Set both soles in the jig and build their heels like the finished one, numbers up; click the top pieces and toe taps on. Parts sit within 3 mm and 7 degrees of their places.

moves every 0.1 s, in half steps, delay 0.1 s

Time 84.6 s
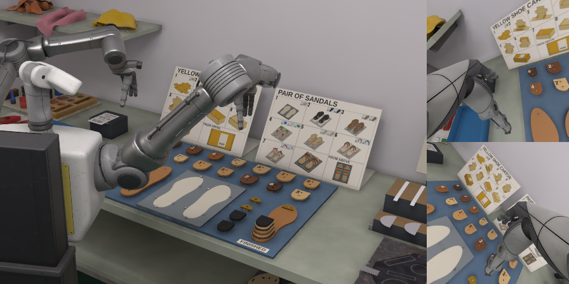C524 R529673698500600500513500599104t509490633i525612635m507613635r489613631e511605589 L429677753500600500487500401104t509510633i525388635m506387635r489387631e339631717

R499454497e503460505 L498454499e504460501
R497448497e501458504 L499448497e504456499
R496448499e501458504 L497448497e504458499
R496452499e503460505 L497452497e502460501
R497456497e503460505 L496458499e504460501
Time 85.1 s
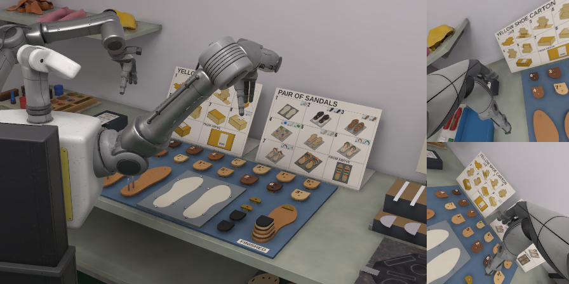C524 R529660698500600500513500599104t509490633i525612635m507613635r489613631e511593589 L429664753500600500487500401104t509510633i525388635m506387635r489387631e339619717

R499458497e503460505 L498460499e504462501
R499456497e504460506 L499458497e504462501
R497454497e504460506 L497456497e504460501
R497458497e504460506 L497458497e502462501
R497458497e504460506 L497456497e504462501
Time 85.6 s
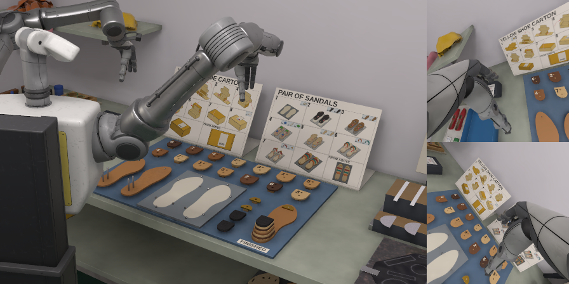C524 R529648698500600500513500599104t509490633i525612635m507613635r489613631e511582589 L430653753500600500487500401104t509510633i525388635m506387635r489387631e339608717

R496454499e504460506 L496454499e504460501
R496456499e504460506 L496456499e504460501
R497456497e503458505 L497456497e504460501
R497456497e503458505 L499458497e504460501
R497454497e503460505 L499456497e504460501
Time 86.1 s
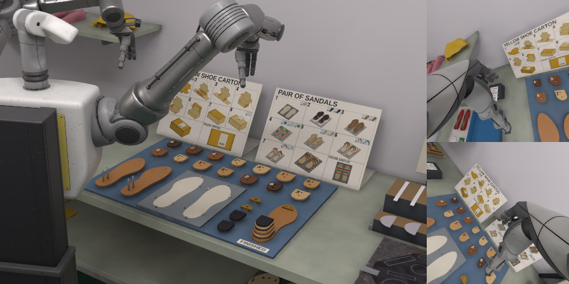C524 R529637698500600500513500599104t509490633i525612635m507613635r489613631e511570589 L429641753500600500487500401104t509510633i525388635m506387635r489387631e339596717

R497458497e504462506 L497458497e504462501
R499460497e504462506 L496460499e504464501
R499458497e504462508 L496458499e504462501
R496458499e504462506 L497458497e504462501
R497456497e504460506 L497458497e504462501
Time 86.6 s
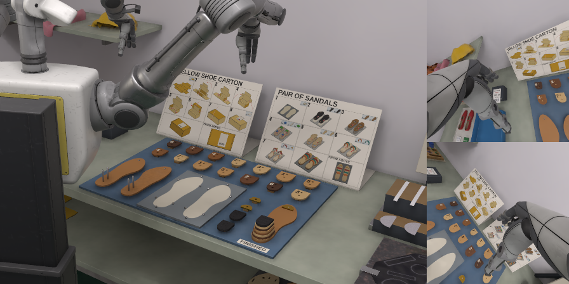C524 R529626698500600500513500599104t509490633i525612635m507613635r489613631e511559589 L429630753500600500487500401104t509510633i525388635m506387635r489387631e339585717

R497456497e503460505 L497456497e504462501
R497456497e503460505 L497456497e504462501
R497458497e504462506 L496458499e504462501
R497458497e504460506 L496458499e504462501
R497458497e504460508 L497458497e504462501
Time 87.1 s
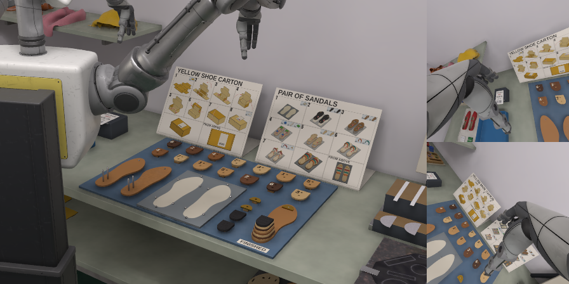C524 R529614698500600500513500599104t509490633i525612635m507613635r489613631e511547589 L429619753500600500487500401104t509510633i525388635m506387635r489387631e339573717

R497456497e504460508 L497456497e504462501
R497456497e504460506 L497456497e504462501
R496454499e504460506 L497456497e504460499
R497456497e504462508 L497458497e504462499
R497462497e504464506 L496464499e504466501
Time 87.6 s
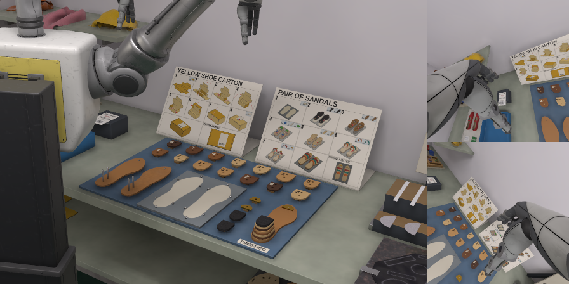C524 R529603698500600500513500599104t509490633i525612635m507613635r489613631e511536589 L429607753500600500487500401104t509510633i525388635m506387635r489387631e339562717

R497470497e508464507 L498470499e503470503
R497480497e508474509 L499478497e505478504
R498488499e504486508 L497488497e504488501
Re504498508
R497494497
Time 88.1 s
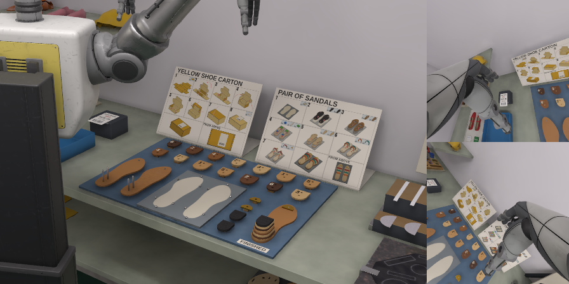C524 R529596698500600500513500599104t509490633i525612635m507613635r489613631e511528589 L429601753500600500487500401104t509510633i525388635m506387635r489387631e339554717

hold
hold
hold
L497496497 B501499498
B504493491
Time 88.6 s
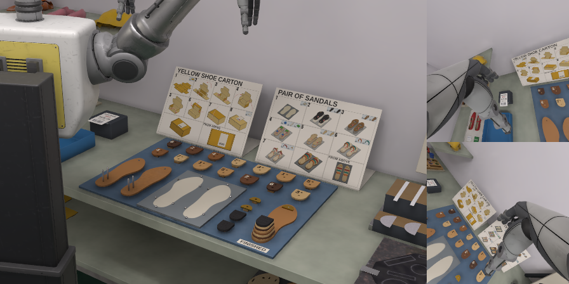C524 R529596698500600500513500599104t509490633i525612635m507613635r489613631e511528589 L429601753500600500487500401104t509510633i525388635m506387635r489387631e339554717

B510482479
B516471467
B520461456
B523454447
B526448441
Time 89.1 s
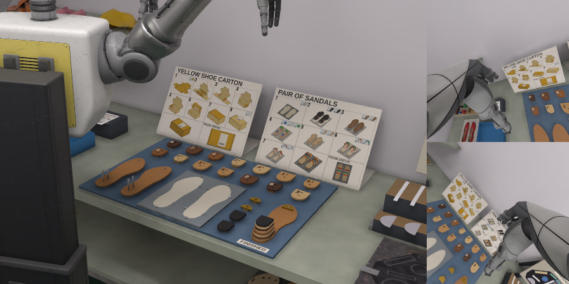C524 R548595689500600500523500597104t509490633i525612635m507613635r489613631e523528582 L455600753500600500477500403104t509510633i525388635m506387635r489387631e363554726

B527447438
B526448439
B524450442
B522455449
B519464458
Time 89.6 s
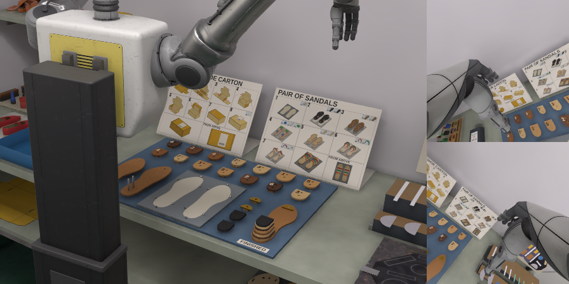C524 R598596658499600500544500590104t509490633i525612635m507613635r489613631e545528560 L521600742499600500456500410104t509510633i525388635m506387635r489387631e423554737

B515473468
B509484480
hold
hold
hold
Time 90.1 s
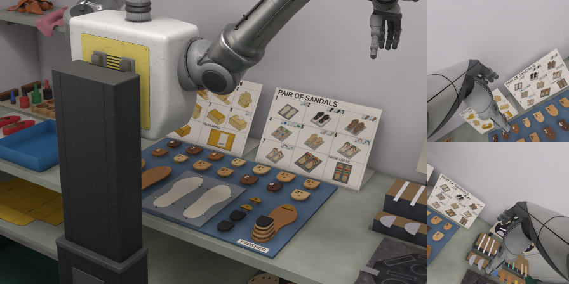C524 R617597640499600500553500585104t509490633i525612635m507613635r489613631e553527549 L549601732499600500447499415104t509510633i525388635m506387635r489387631e449554737

hold
hold
hold
hold
hold
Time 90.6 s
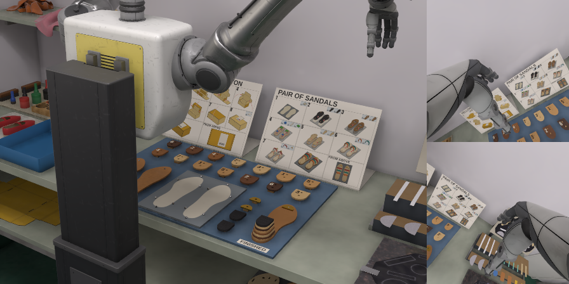C524 R615596641499600500553500585104t509490633i525612635m507613635r489613631e554528549 L548601732499600500447500415104t509510633i525388635m506387635r489387631e450554737

hold
hold
hold
L502506492496500499500
R503502497 L506516481489502496500
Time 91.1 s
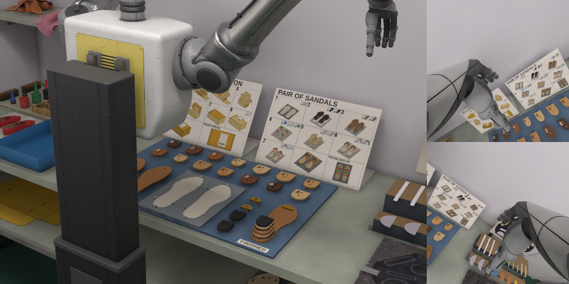C524 R614596641500600500553500585104t509490633i525612635m507613635r489613631e554528549 L547600732500600500447500415104t509510633i525388635m506387635r489387631e450554737

L503526470477502493500e493526515
L498536455464502488500e487536521
L496542442451500484500e483550528
L495540429439498480500e479564533
L493532418427494479500e474578536
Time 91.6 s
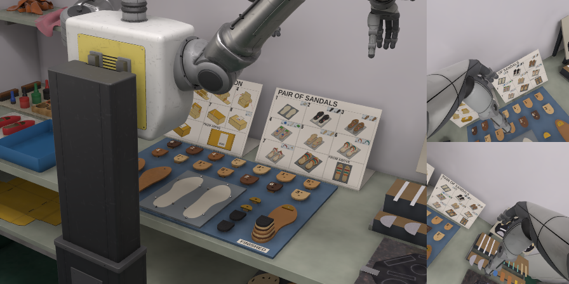C524 R615596640500600500553500585104t509490633i525612635m507613635r489613631e554528549 L549609721508596473445482418104t509510633i525388635m506387635r489387631e447562742

L493518410414488479500e465590537
L490496413404482479500e455596536
L485472428393474480500e445602533
L482452452381466485500e438616528
L478436489373460491500e433624520
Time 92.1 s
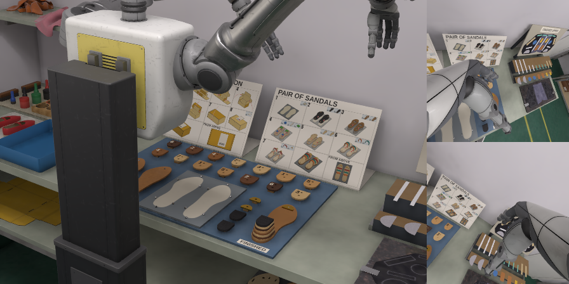C524 R615596641499600500553500585104t509490633i525612635m507613635r489613631e554528549 L549609696532544416447435446104t509510633i525388635m506387635r489387631e436584751

L475432532367454497500e425624512
L473442577362448504500e413628502
L468468620358446511500e409628490
L460506651353444518500e402626479
L448556668355442525500e399618467
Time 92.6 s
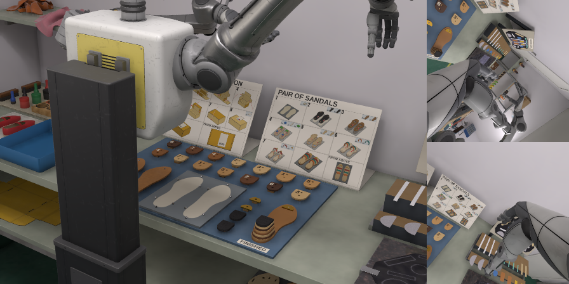C524 R615596641500600500553500585104t509490633i525612635m507613635r489613631e554528549 L545590711569447451454415527104t509510633i525388635m506387635r489387631e414615753

L433606670358442530500e396606458
L414654655359444534500e395598447
L400692621364446538500e399588440
L385714583369446542500e403574437
L373724537376450544500e405558436
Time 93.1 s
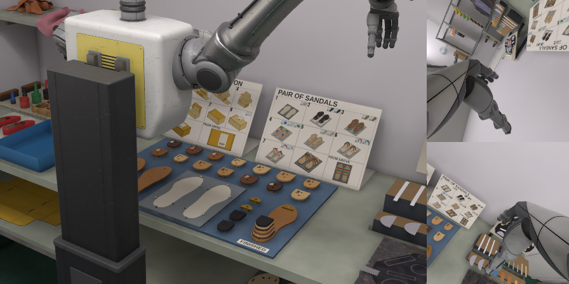C524 R615596641500600500553500585104t509490633i525612635m507613635r489613631e554528549 L526623757580482557440479577104t509510633i525388635m506387635r489387631e386640742

L365718490387454545500e411544436
L359704455394458548500e418532436
L362678426405464547500e425522440
L368648407416470546500e435514448
L378618398425474543500e444508452
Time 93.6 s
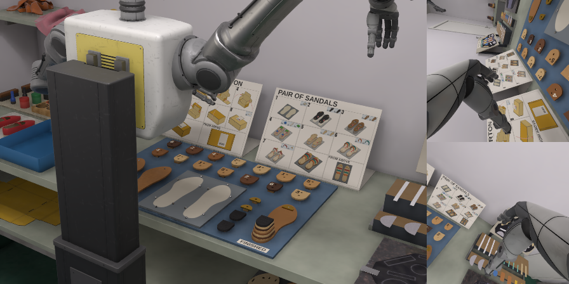C524 R615596641500600500553500585104t509490633i525612635m507613635r489613631e554528549 L489683753541574553413515546104t509510633i525388635m506387635r489387631e361651724

L391590400437478539500e452502459
L409564410449484534500e464498469
L426544424460488527500e473498474
L446528440470492520500e480498483
L467516464481496513500e490498493
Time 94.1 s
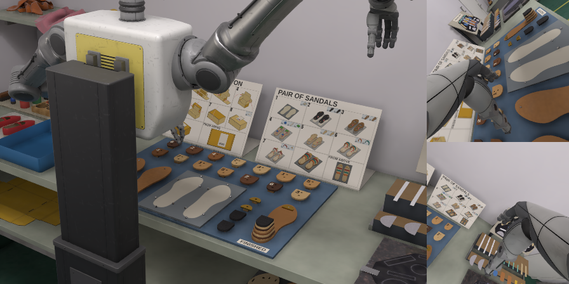C524 R615596641500600500553500585104t509490633i525612635m507613635r489613631e554528549 L461707726506599509403504523104t509510633i525388635m506387635r489387631e348653713

L485506482489498507500
hold
hold
L498498499
hold
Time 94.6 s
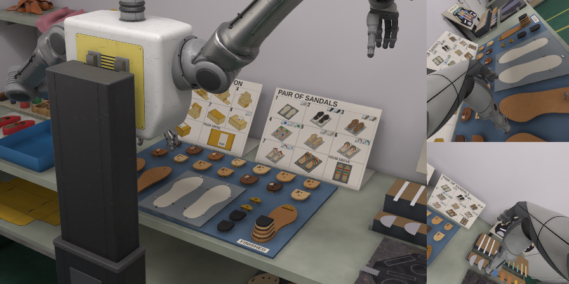C524 R615596641500600500553500585104t509490633i525612635m507613635r489613631e554528549 L457709721500600500402500520104t509510633i525388635m506387635r489387631e347652711

hold
hold
L499498497
hold
L496498499
L496498499
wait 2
Lr500504501
Lr499525499
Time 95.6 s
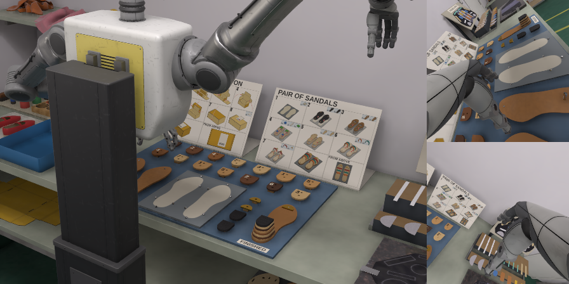C524 R615596641500600500553500585104t509490633i525612635m507613635r489613631e554528549 L456709721500600500402500521104t509510633i525388635m506387635r489387631e347652711

Li501500500r499561478
Lr500564450
Lr502541444
Lr502511461
Lr501500485
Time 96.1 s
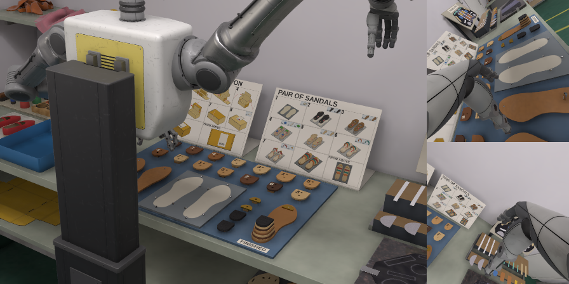C524 R615596641500600500553500585104t509490633i525612635m507613635r489613631e554528549 L456709721500600500402500521104t509510633i526388635m506387635r488457587e347652711

Lr500500495
hold
R497500501502498501500
R496504507503494499500
R496510513505488497500e517512499
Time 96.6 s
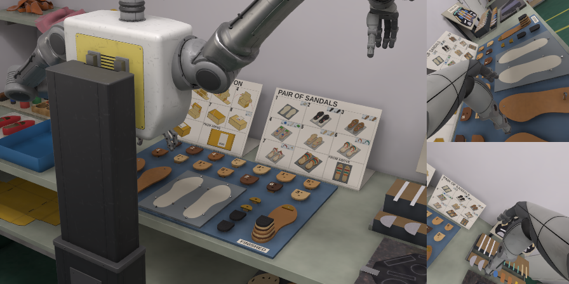C524 R615596641500600501552500585104t509490633i525612635m507613635r489613631e555528549 L456709721500600500402500521104t509510633i526388635m506387635r489457571e347652711

R496516520509484499500e523518499
R498520527511480497500e532526498
R498526533514476494500e539536496
R496530539517472493500e544544493
R497532543518470491500e550552495
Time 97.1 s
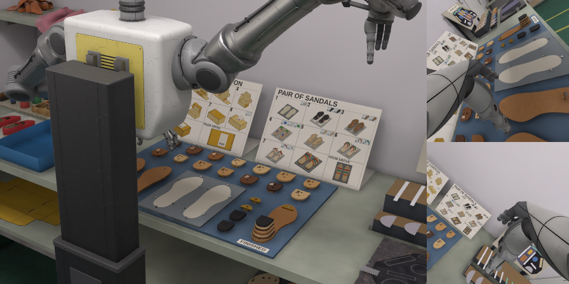C524 R615602649502599511535489593104t509490633i525612635m507613635r489613631e562534548 L456709721500600500402500521104t509510633i526388635m506387635r489457571e347652711

R497536547521472488500e554558496
R498540552524474485500e555566499
R497544554524474483500e556574501
R499550556523476480500e559582506
R498556558522478478500e559588513
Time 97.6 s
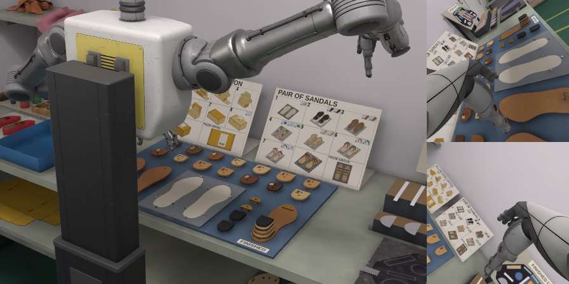C524 R615613665509594532507468594104t509490633i525612635m507613635r489613631e576551548 L456709721500600500402500521104t509510633i526388635m506387635r489457571e347652711

R496562558518482476500
R492570556514486477500
R488578557510488476500
R487586555505490477500
R484594556500492479500e536610537
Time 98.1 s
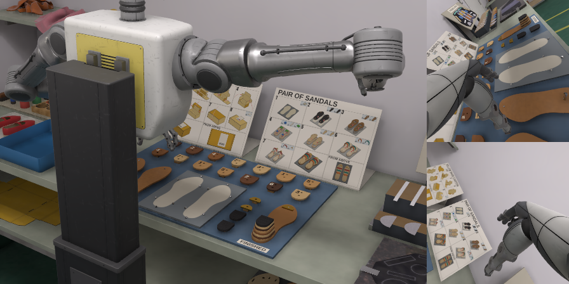C524 R614633681523586546485457589104t509490633i525612635m507613635r489613631e591577553 L456709721500600500402500521104t509510633i526388635m506387635r489457571e347652711

R480606556495494484500e531618546
R470636553483496486500e526636557
R467634550477498493500e516632562
R461628542473496500500e505624569
R447626535469492505500e496614570
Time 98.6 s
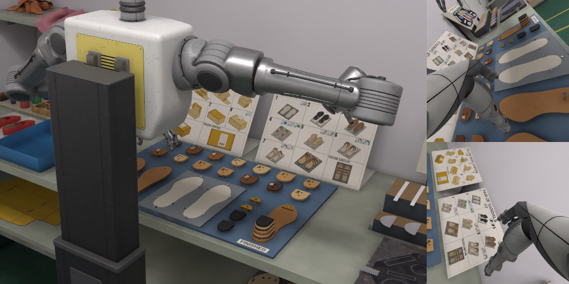C524 R609665696529588537476469592104t509490633i525612635m506613635r489613631e598609566 L456709721500600500402500521104t509510633i526388635m506387635r489457571e347652711

R430622528468488509500e488606570
R415610521469484513500e480598567
R407594516470478515500e475586563
R400580512474472515500e474574561
R400564510479470514500e473564557
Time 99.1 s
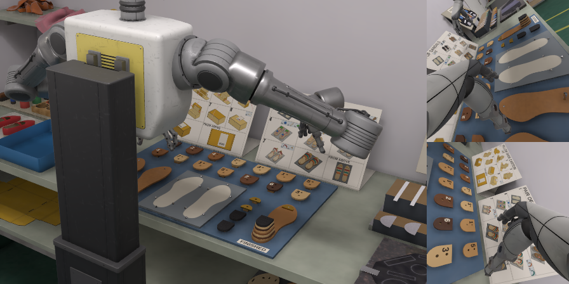C524 R587697702515598513462493592104t509490633i525612635m506613635r489613631e594637584 L456709721500600500402500521104t509510633i526388635m506387635r489457571e347652711

R406548505482472515500e473554550
R417534503485474514500e476542543
R432526501490478511500e480532536
R449516501493484508500e485524527
R467508498496490505500e490514518
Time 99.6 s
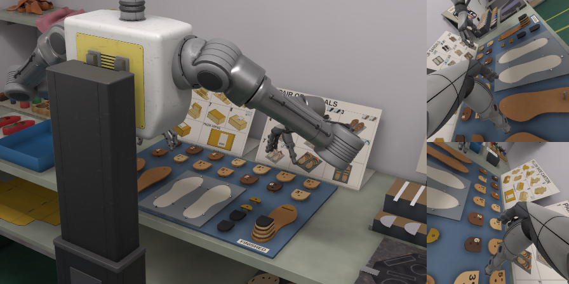C524 R564709703502600501441500581104t509490633i525612635m506613635r489613631e587650596 L456709721500600500402500521104t509510633i526388635m506387635r489457571e347652711

R484502499e496506511
R497500497499498502500e498502506
R501498498
hold
hold
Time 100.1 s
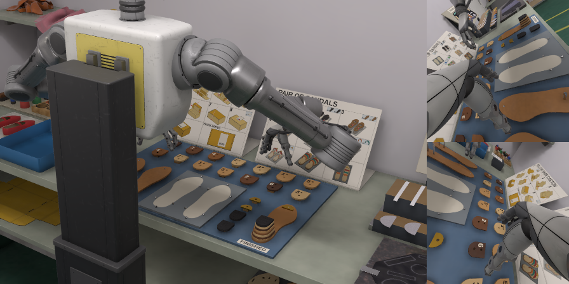C524 R561709703500600500438500579104t509490633i525612635m506613635r489613631e586652598 L456709721500600500402500521104t509510633i526388635m506387635r489457571e347652711

hold
hold
R499496496
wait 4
Rr500491501
Rr499460495
Ri501500500r500434467
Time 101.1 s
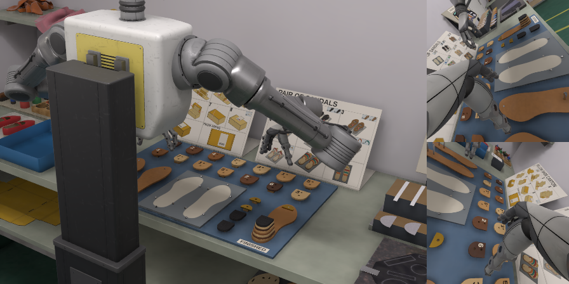C524 R561709703500600500438500579104t509490633i525612635m506613635r489612632e586652597 L456709721500600500402500521104t509510633i526388635m506387635r489457571e347652711

Rr500443446
Rr502471450
Rr501494473
hold
Rr500500495
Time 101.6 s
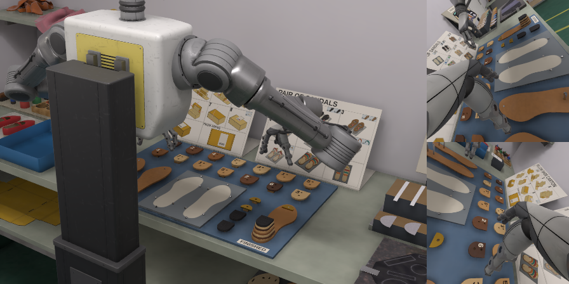C524 R561709703500600500438500579104t509490633i526612635m506613635r489543577e586652597 L456709721500600500402500521104t509510633i526388635m506387635r489457571e347652711

R503504503500498500500t501505501i500496501m500496500 L496508492500504500500t501495501i500504501m500504500
R512514516500492500500t501509501i500493501m500493500 L488524479500512500500t501493501i500508501m500507500
R521528532501486498500t502511500i500490500m500490500 L479542466500522500500i500510500m500510500
R529542547501478498500t502509500i500490500m500489500 L472560455502530501500t501496500i500503500m500505500
R535550555500474500500t500506501i500498500m500496500r500500499 L469566452500532500500t501497500i500502500m500505500
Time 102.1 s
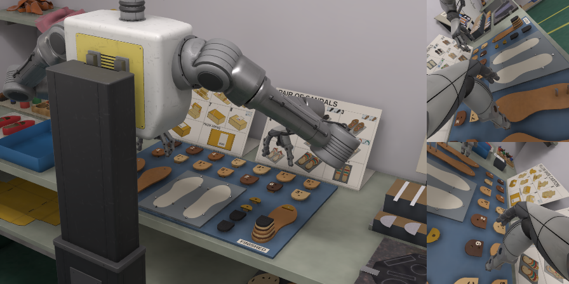C524 R564713706500600500434500575091t510498634i526605636m506606635r489543572e585652603 L454714717500600500404500529092t510504634i526396636m506394635r489457571e346652711

R535552555500474500500t501528499i499487501m500485499r500500497 L472562457501530498500t501497500i500501500
R531548548501476498500t500501500i500499500m500498500r500500499 L481550469501524498500t500496501m500503500
R524544537501480498500t500511499i500494500m500493500 L488536479500516500500t500480501i499510501m500510500r500499498
R517536524501486498500t498490499i500501499m500502500r500500502 L494522487499510502500t500499500i500501500m501500500r500499500
R510526514501490498500t499492499i500502499m500503500 Lt500492500i500504500m500505500r500500499
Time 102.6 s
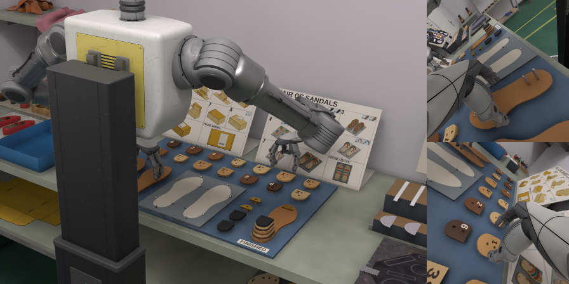C524 R572727721499600500418500558067t512512635i525596636m506595635r489543570e579652626 L448730707500600500415500552080t511496635i525400636m506401635r489457571e346652710

R504516506501494498500 L499500497500500500500t499510498i500495499m500495500r500500501
Rt499494500 Lt499506499
Lr500500501
L501498498
hold
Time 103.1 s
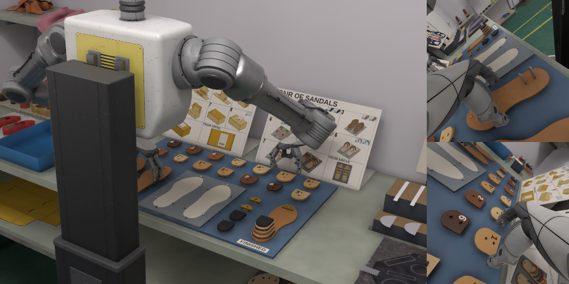C524 R574731723500600500415500553077t511504634i525598635m506598635r489543572e576652632 L447731707500600500415500553083t511498634i525399636m507400635r489456571e346653710

hold
hold
L501500496
hold
hold
hold
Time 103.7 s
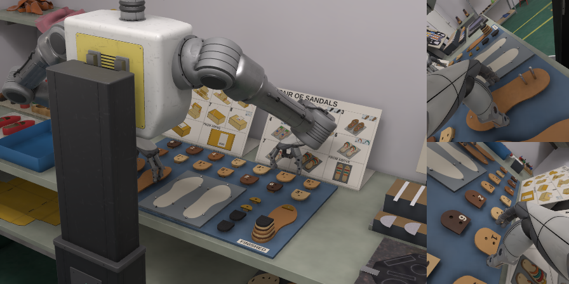C524 R574731723500600500416500554078t511504634i525598635m506598635r489543572e577652632 L448731707500600500415500553084t510499634i525399635m507399635r489456571e346653710

L501500498
L503504497
L503506497
L501506498
L499506497
L499508497
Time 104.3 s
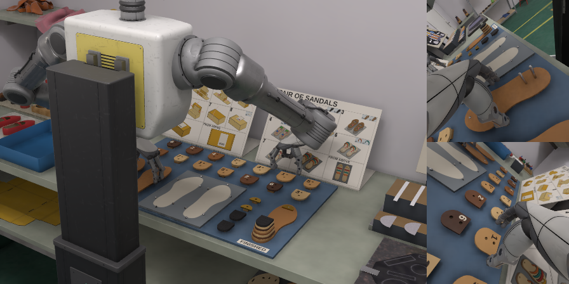C524 R574731723500600500416500554078t511504634i525598635m506598635r489543572e577652632 L448733707500600500415500553084t510499634i525399635m507399635r489456571e347654710

L501508498
L501508498
L501506498
L499506497
L499508497
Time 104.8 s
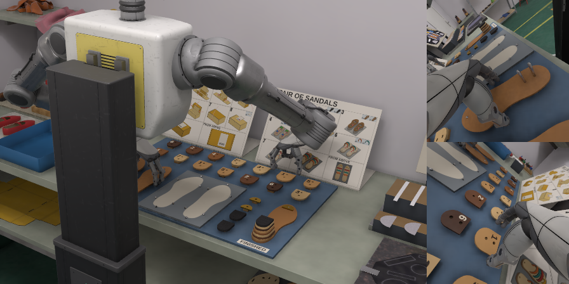C524 R574731723500600500416500554078t511504634i525598635m506598635r489543572e577652632 L448735707500600500415500553084t510499634i525399635m507399635r489456571e348655709

L499508497
L501506498
L501506498
L501508498
L498510499m500499500
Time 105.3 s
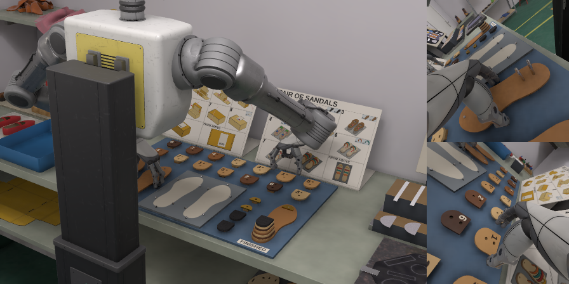C524 R574731723500600500416500554078t511504634i525598635m506598635r489543572e577652632 L448737707500600500415500553084t510499634i525399635m507400635r489456571e348656709

L498498499
Lm500498501
L501498498
hold
hold
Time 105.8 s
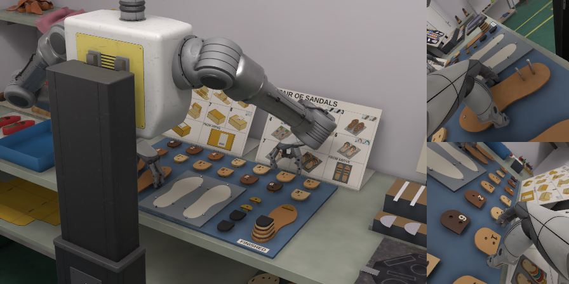C524 R574731723500600500416500554078t511504634i525598635m506598635r489543572e576652632 L448737707500600500415500553084t510499634i525399635m507399635r489456571e348656709

hold
L499498497t500498500i500503500m500503500
L499496497499498502500t501496500i500505500m500505500
L499494497
L499496497500500500500t501496500i500505500m500505500
Lt501496500i500505500m500505500
Lt501496500i500505500m500505500
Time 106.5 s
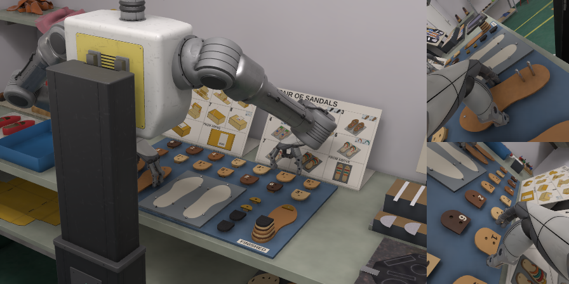C524 R574731723500600500416500554078t511504634i525598635m506598635r489543572e577652632 L448737707500600500415500553075t511495634i525404635m507404635r489456571e348656709

Lt501496500i500505500m500505500
Lt501496500i500505500m500505500
Lt501496500i500505500m500505500
Lt501496500i500505500m500499500
Lt500500501i500505500m500499500
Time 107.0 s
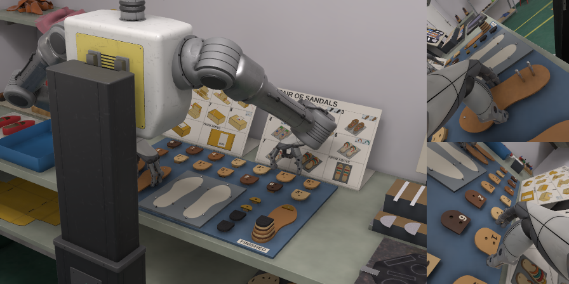C524 R574731723500600500416500554078t511504634i525598635m506598635r489543572e577652632 L448737707500600500415500553062t512490634i525412635m507410636r489456571e348656709

Lt500494500i500502500m500503499
Lt501480498i500508499m500511498r500500498
Lt503466494i499514498m500517497r500500497
Lt503463492i499518497m499518496r500500497
Lt503463491i498519496m499520495r500500497
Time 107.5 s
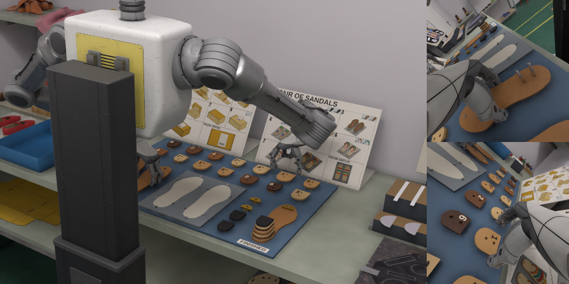C524 R574731723500600500416500554078t511504634i525598635m506598635r489543572e577652632 L448737707500600500415500553058t512487634i526414635m507412635r489456570e348656709

Lt503463491r500500497
L501498498t503463491r500500497
Lt503463491i499519497r500499497
L501496498t503463491r500499497
L504482495t503463491r500499497
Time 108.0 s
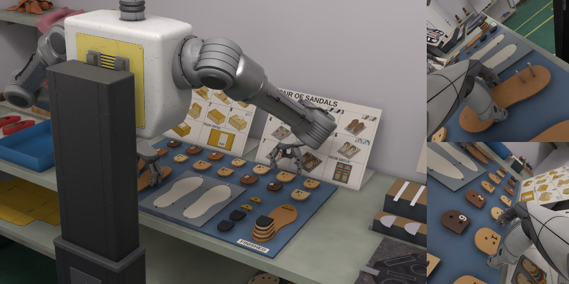C524 R574731723500600500416500554078t511504634i525598635m506598635r489543572e577652632 L448737707500600500415500553057t513486634i526415635m507412635r489456564e348656709

L511468491t503463491r500499497
L535464478t503463491
L557466466t503463491r500499498
L571476456t503463491r500499499
L576486453t503463491
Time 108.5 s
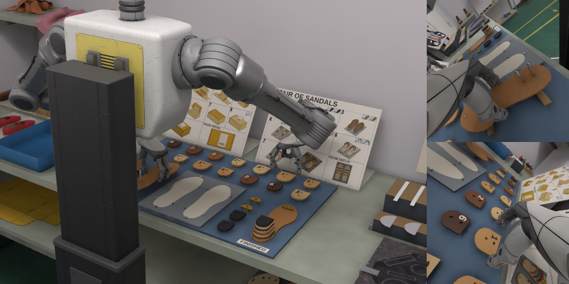C524 R574731723500600500416500554078t511504634i525598635m506598635r489543572e577652632 L457729701500600500415500553057t513486634i526415635m507412635r489454561e352659709

L569492457t503463491
L560496463t503463491i498519497
L550500468t503463491
L540502475t503463491
L524506483t503463491
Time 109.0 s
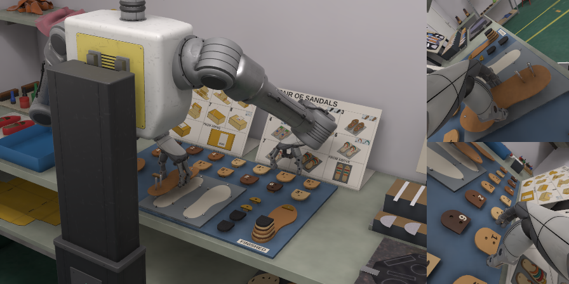C524 R574731723500600500416500554078t511504634i525598635m506598635r489543572e577652632 L474729691499600500415499553057t513486634i526415635m507412635r489454560e367671707

L514508488t503463491
L506504494t503463491
Lt503463491
Lt503463491
Lt503463491
Lt503463491
Lt503463491
L498498499t503463491
L496498499t503463491
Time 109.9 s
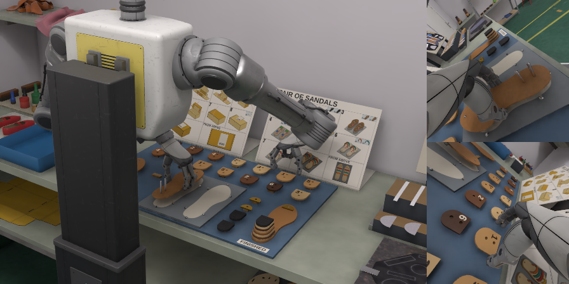C524 R574731723500600500416500554078t511504634i525598635m506598635r489543572e577652632 L478730690500600500415500553057t513486634i526415635m507412635r489454560e371674705

Lt503463491
Lt503463491
Lt503463491
Lt503463491
L501502498t503463491
L501510498501498498500t503463491
L499516496503496499500t503463491
